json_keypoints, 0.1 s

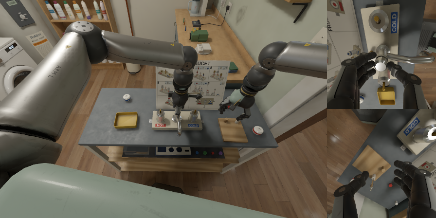R 543 -245 160, -1 0 -100, 56 83 0, 59, tips 0 -39 145, 23 37 146, 0 38 147, -23 37 147. L 542 15 131, 7 0 -100, -100 -2 -7, 28, tips 0 22 145, 23 -20 147, 0 -23 147, -23 -20 147. Base. Head 11 53. Camera 129 13 676, 59 12 -80, 19 -98 0
{"right": {"points": [543.9, -245.5, 279.6, 521.1, -277.9, 159.7, 565.3, -212.5, 159.6], "thumb": [0.0, -39.0, 145.1], "index": [23.0, 37.3, 146.5], "middle": [0.0, 37.6, 146.8], "ring": [-23.0, 37.0, 146.7]}, "left": {"points": [533.9, 15.0, 250.3, 517.8, 14.2, 129.0, 565.7, 15.3, 132.1], "thumb": [0.0, 22.3, 145.4], "index": [23.0, -20.4, 146.7], "middle": [0.0, -23.4, 147.1], "ring": [-23.0, -19.7, 146.6]}, "base": [0.0, 0.0, 0.000], "head": [0.193, 0.926]}

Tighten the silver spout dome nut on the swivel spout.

{"right": {"points": [544.2, -245.5, 279.3, 521.3, -278.1, 159.4, 565.5, -212.4, 159.2], "thumb": [0.0, -38.6, 145.1], "index": [23.0, 37.7, 146.5], "middle": [0.0, 37.5, 146.3], "ring": [-23.0, 37.6, 146.7]}, "left": {"points": [534.3, 15.6, 250.5, 526.9, 15.9, 129.7, 557.0, 13.4, 131.7], "thumb": [0.0, 7.7, 139.8], "index": [23.0, -15.9, 144.5], "middle": [0.0, -13.8, 144.1], "ring": [-23.0, -14.0, 144.6]}}
